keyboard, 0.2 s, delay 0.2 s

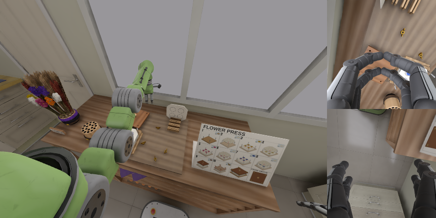R 585 598 -25, 0 100 0, 3 0 100, 126, tips 18 -74 147, 18 74 147, -18 74 147, -18 -74 147. L -106 534 629, 0 100 -4, 11 -4 -99, 0, tips 18 10 143, 18 -4 142, -18 -6 143, -18 6 143. Base. Camera 751, 0 70 71, 100 0 0

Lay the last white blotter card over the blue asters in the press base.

L> d1 z16 B -1 6 -2.5
